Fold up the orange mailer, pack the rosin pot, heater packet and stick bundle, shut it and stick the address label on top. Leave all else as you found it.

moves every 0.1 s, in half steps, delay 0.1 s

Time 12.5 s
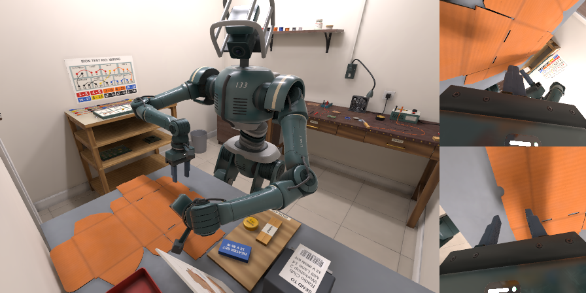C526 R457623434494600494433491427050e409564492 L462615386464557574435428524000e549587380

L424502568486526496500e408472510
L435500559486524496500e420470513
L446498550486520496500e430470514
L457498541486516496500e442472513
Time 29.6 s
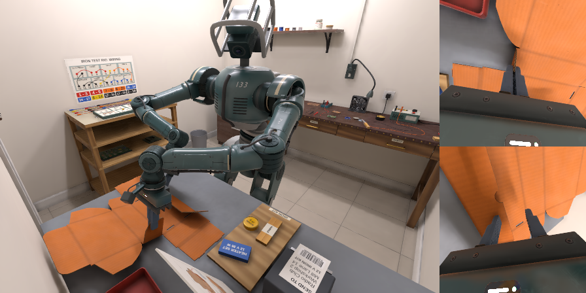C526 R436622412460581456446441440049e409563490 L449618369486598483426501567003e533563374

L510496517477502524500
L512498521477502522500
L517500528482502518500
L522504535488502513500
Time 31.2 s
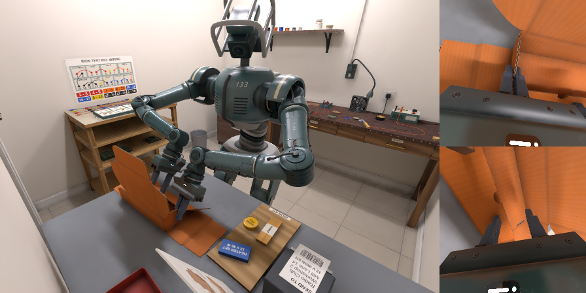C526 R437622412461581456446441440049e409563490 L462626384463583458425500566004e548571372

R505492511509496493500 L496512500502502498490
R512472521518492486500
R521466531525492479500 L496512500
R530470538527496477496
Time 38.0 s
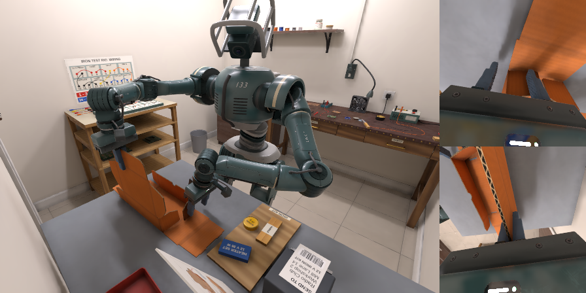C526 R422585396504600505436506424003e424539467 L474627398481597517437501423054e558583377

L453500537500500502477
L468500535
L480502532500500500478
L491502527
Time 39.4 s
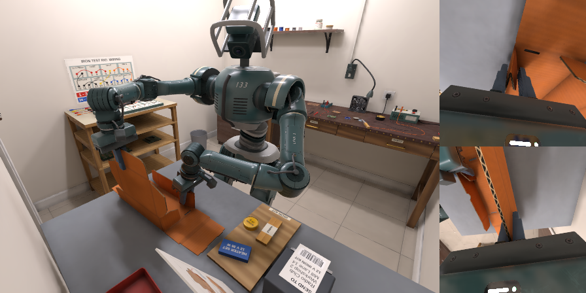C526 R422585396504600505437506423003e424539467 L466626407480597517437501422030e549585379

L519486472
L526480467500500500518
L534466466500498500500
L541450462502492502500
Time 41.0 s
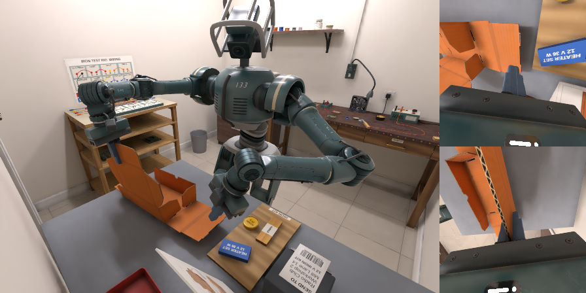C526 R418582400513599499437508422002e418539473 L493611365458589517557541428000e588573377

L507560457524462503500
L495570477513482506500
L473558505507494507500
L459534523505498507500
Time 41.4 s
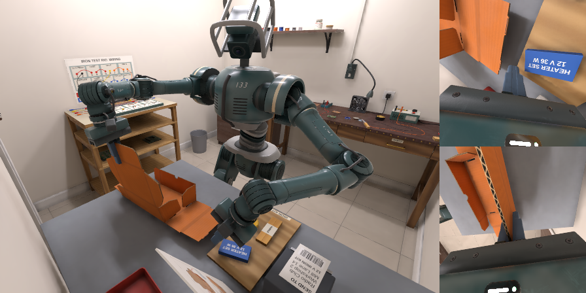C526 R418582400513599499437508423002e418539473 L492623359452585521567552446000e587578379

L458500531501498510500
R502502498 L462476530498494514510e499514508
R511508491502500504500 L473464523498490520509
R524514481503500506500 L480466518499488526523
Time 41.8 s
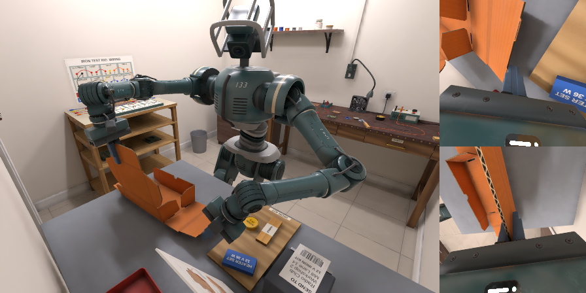C526 R418583400509600502437508423003e419538472 L484621365443580519564558449007e587581380

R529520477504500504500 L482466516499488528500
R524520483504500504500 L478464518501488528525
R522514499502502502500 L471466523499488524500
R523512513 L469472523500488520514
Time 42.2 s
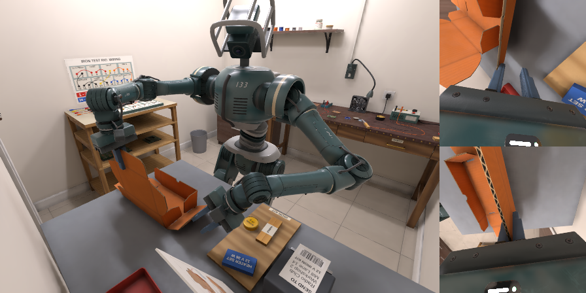C526 R422586397505600505436507423002e423539468 L480614368427568513556569455038e592581383

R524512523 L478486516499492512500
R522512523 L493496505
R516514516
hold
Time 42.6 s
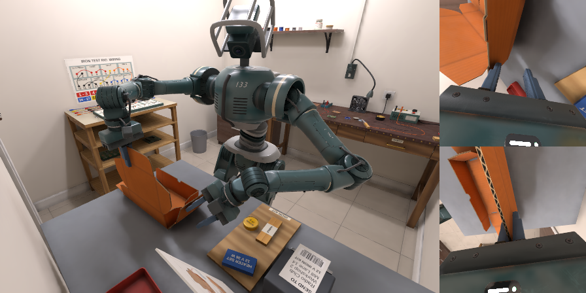C526 R425585401504600504436505423003e419539472 L477611370423564509554572456045e593582383

hold
hold
L502498516502500502500
L500494532502500504511
L483492540502500504500
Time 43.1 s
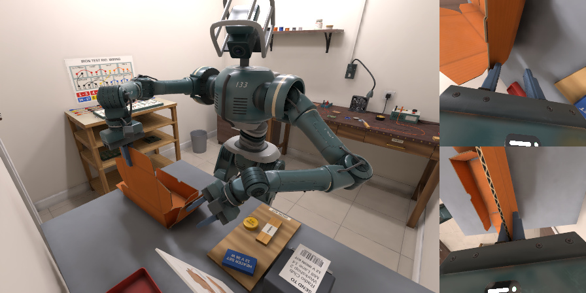C526 R425585401504600504436506423003e419539472 L478611373423563510554572457045e594582384

L463490542502500504513
L449490542
L445494544498500498500
L445502544495500493500
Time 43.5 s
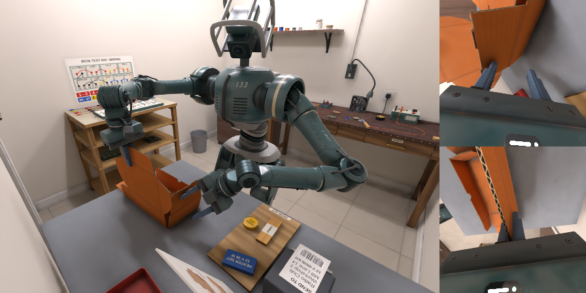C526 R426585401504600504436506423003e419539472 L470609381422561509553574457059e586587384

L447512542493500491500
L458520533488502484500
L471522523482502478500
L484522514479500473500
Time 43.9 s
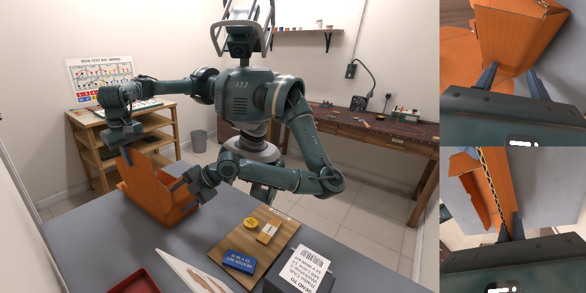C526 R426585401504600504436506423003e419539472 L461612389428569505559565452059e572592383

L493520507477500471496
L498518502477500469500e443488487
L500520498475500469491e445486488
L502522496475500469500
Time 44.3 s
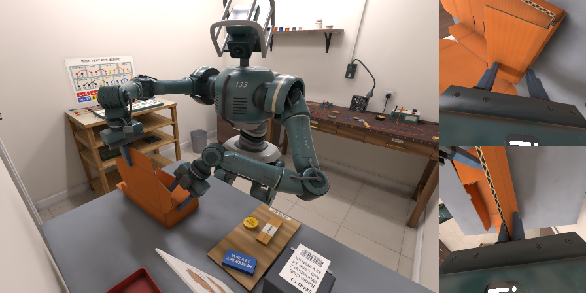C526 R426585401504600504436506423003e419539472 L459615391443582492570543443052e560591381

L500524498477502469494
L500526498479502469500
L500532500479500469500
L504540502483500470500
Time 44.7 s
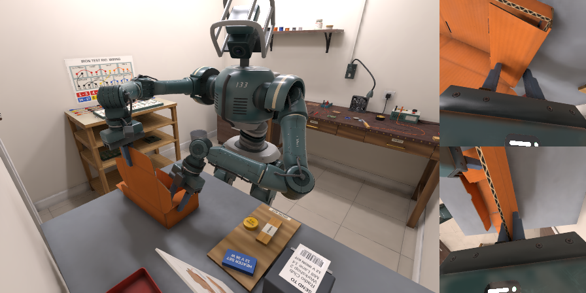C526 R426585401504600504436506423003e419539472 L459619390462590477576517437044e549589381

L506546503487502472494
L510538497492502483500
L509526495496500496490
L511512489498500502484
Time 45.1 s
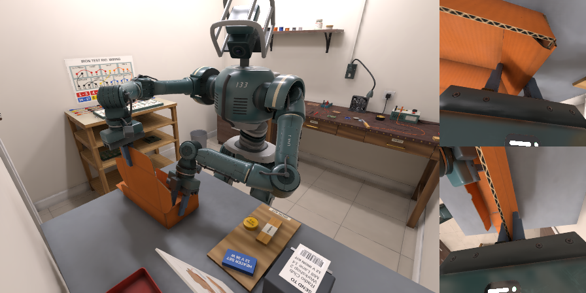C526 R426585401504600504436506423003e419539472 L461626390475592470577500436034e545590383

L509504489495500506470
L509504489489500507500
L507506489483500510500
L499510494478500514500
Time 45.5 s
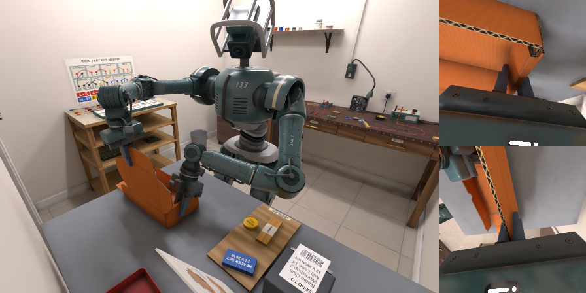C526 R426585401504600504436506424003e419539472 L463626388471589465577501437009e549590382

L494510497476500519500
L496512500480500516500
hold
hold
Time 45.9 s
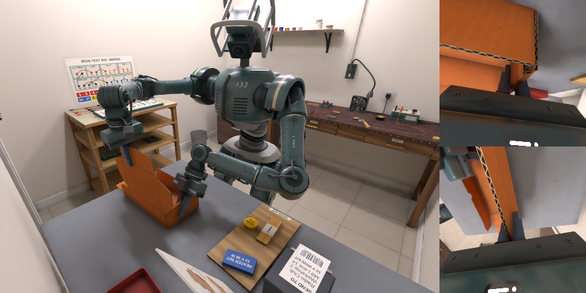C526 R426585401504600504436506424003e419539472 L462625387464581455577499436009e551591382

hold
L500522502498500504509
L500528500
L502528500
L502524502498500504509
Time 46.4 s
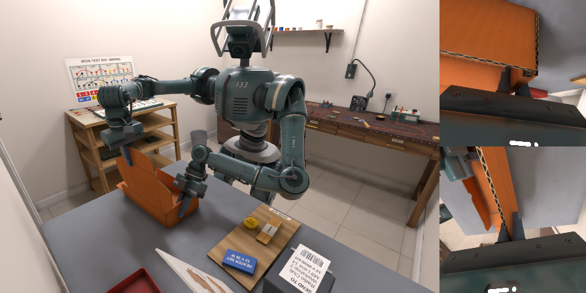C526 R426585401504600504436506424003e419539472 L462626387463581454577500437010e551591382

hold
L502522502496500504510
L502522500496500504506
L502522500
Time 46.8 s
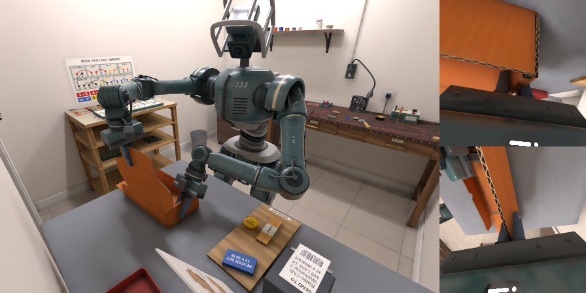C526 R426585401504600505436506424003e419539472 L462626388463581455577500437020e552591382

hold
hold
L502520500494500503500
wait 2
L500514500
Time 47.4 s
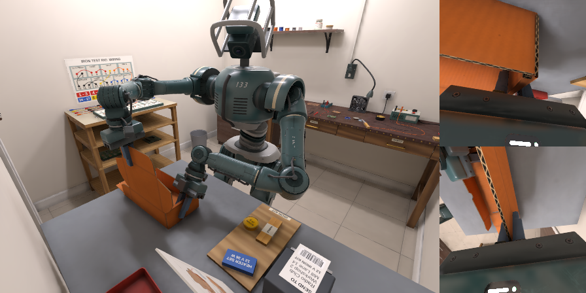C526 R426585401504600505436506424003e419539472 L462627388464582456577500436016e551591383

R502514500502498498540 L500510500493500505484
R502508500
R502498498500500500500
R500484500498502502500
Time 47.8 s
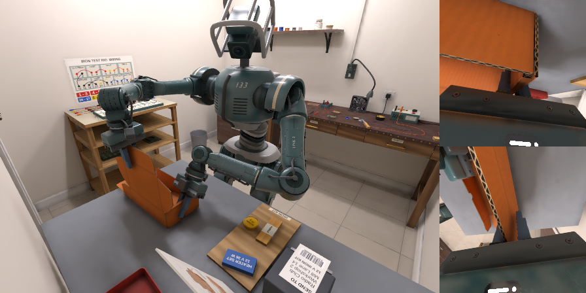C526 R426586401505600505436507423024e419539472 L462626388463582455577500436009e552592382

R496484504
R474488515496502500500 L500516500
R450492532494506497500 L500520500
R421492553493510495500
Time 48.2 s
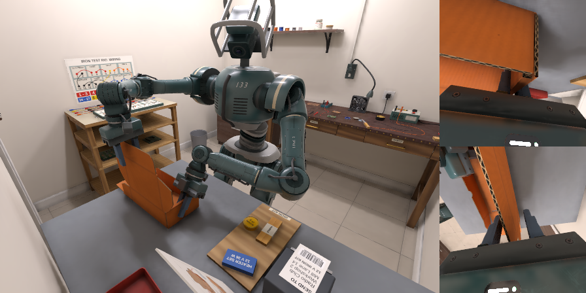C526 R421583404504600502434504425043e415538477 L462626388463581455577500436009e552592382

R406492564491510495500
R399490569491512493500 L500520500
R401492569491512493500
R417498559493516491500
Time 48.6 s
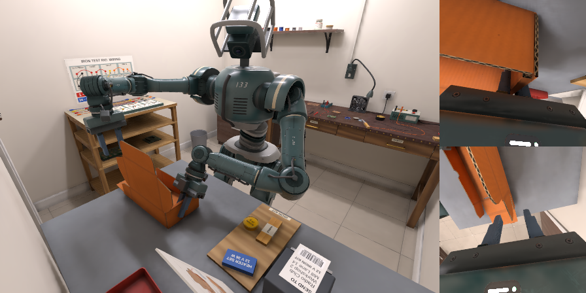C526 R402581419509599494428502430043e406539494 L462626388463582456577500436009e552591382

R434508545495524487460
R459522527498538480460
R474536515499550472462
R487544505500556468500
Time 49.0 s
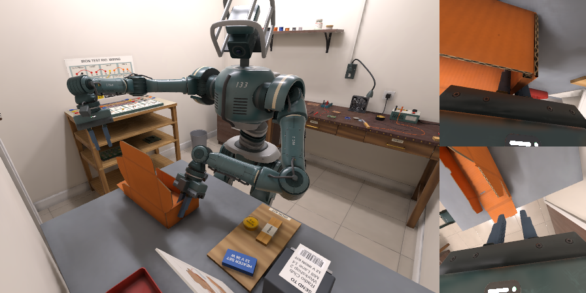C526 R392584426520597488414512450020e403543502 L462627388463582456577500436009e552591382

R494546499500558466500
R496548498500558466500
R494548497502560466500
R494546497502560466500
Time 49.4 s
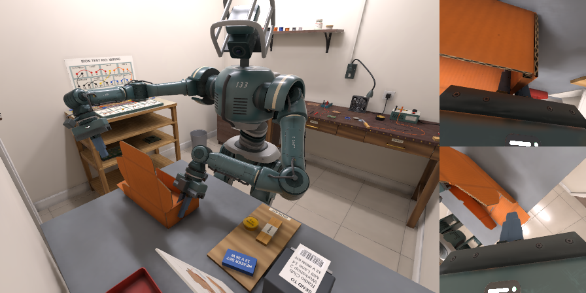C526 R391594426536590476407534490000e402551507 L462627388463582456577500436009e551591382

R494546495500560466500
R492548497500560464500
R494548495500558466500
R501554488500558466500
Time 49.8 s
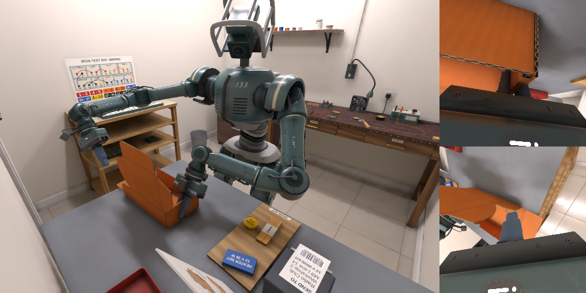C526 R390604425543580458422556528000e402559513 L462627388463582456577500436009e551591382

R510562481498554466500
R530572469495536471500
R545576461492518481500e511542491
R551568458493504487500
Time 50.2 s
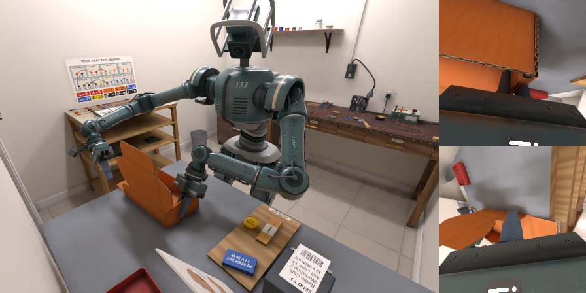C526 R395618420545570444446571545000e404568516 L462627388463582456577500436009e552591382

R542556465495500491500
R525534479496500496500
hold
hold
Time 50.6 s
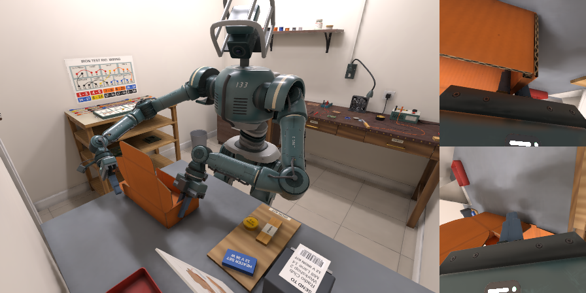C526 R401626415548566442449574543000e406573512 L462627388463582456577500436009e551591383

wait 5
R498502498
hold
hold
hold
R508510519500502502500
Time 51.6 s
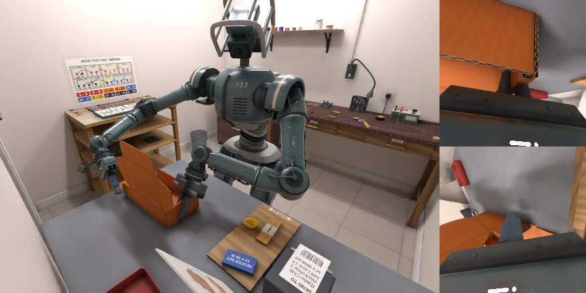C526 R401626415548566442449574543000e406573512 L462627388463582456577500436009e551591383

R518516538500504504500
R531514546501508512500
R540506537502512520500
R543502525503516529500
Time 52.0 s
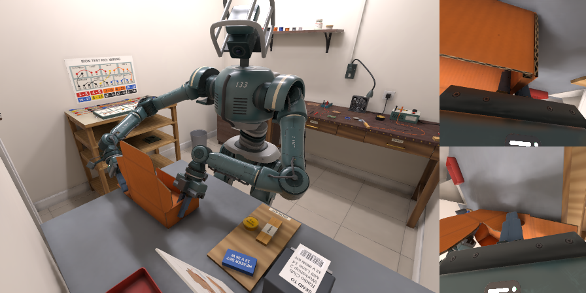C526 R407628423538570440445569546000e405571525 L462627388463582456577500436009e552591382

R537500514505516531500
R536500506504514533500
R532502500504512533500
R531502494504512533500
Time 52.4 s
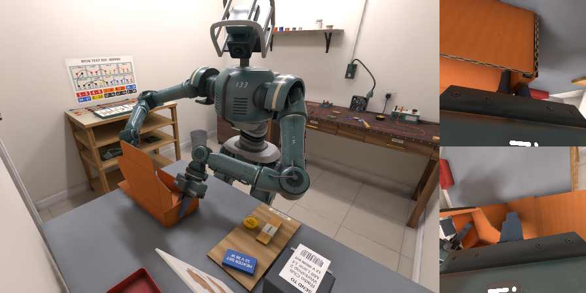C526 R414628425514578439435554554000e403565530 L462626388463582456576500435009e552591382

R529502489504510533500
R530500481504510535500
R531500473506508535500
R531496457506506533500
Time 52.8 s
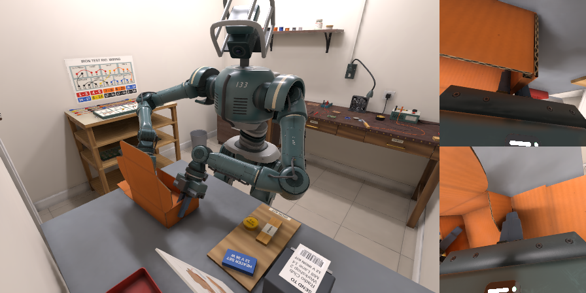C526 R421628422490580442428535560000e403568523 L462627388463582456577500436009e552591382

R527496443508504531500
R513496437509504523500
R500494444509502513500
R505474478508500501500e500478466
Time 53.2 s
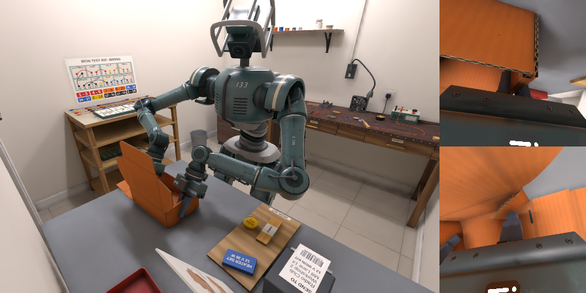C526 R424626410475581447425519564000e406570506 L463627388464582456577500436009e551592383

R516450516509496493500
R527434547512496485500
R531436566517494478500
R526454590521492474500
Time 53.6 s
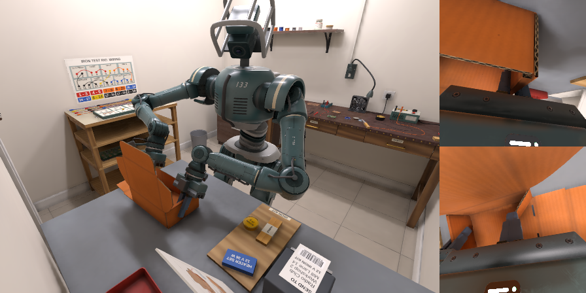C526 R430614418484587453425520563000e403562509 L462627388463582456577500436009e551591383

R520478607525492473500
R515492614528490471500
R513498612526490471500e496474588
R512518604523492472500
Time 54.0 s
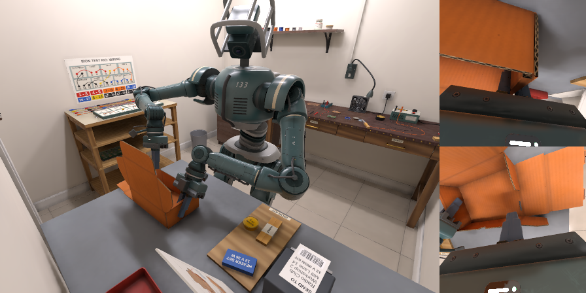C526 R433611441504595468426524562000e401557526 L462627388463582456577500436009e551591383

R510544586521494478500
R506576551514496487500
R498592518
R471572489498500500500
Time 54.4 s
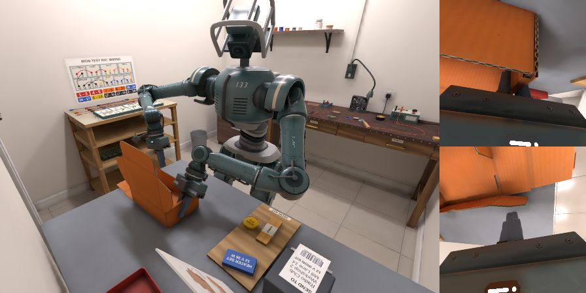C526 R435624453515596478426526562000e403561535 L462627388463582456577500436009e551592382

R443538467494502503500
R440512443491504509500
R456504424491504511500
R486500412493502507500
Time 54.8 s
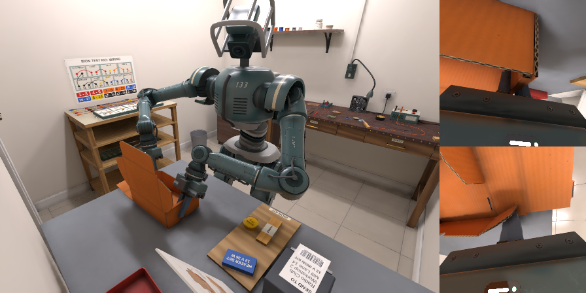C526 R425629442510596472426526562000e403564529 L463627388464582455578500437009e551592383

R516500413e502510416
R548500431504500496500e506508416
R570500454509498491500e509508425
R575500482511496489500
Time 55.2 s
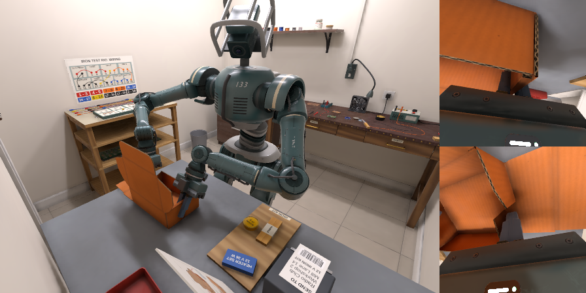C526 R433629428512596474426526563000e404566512 L463627388464582456577500436009e551591383

R564500505509496491500
R541500509507498495500
hold
hold
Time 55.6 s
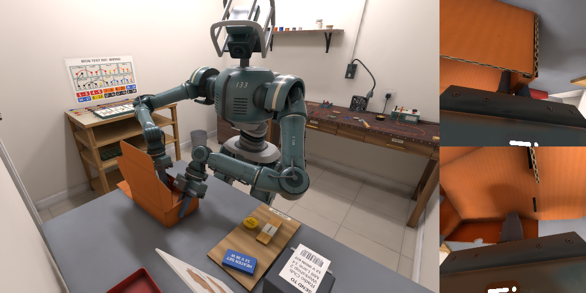C526 R442629429516597479426526563000e405567508 L462627388463582456577500436009e551592382

hold
R494472495496500502500
R485438494491502505500
R468416500489504507500
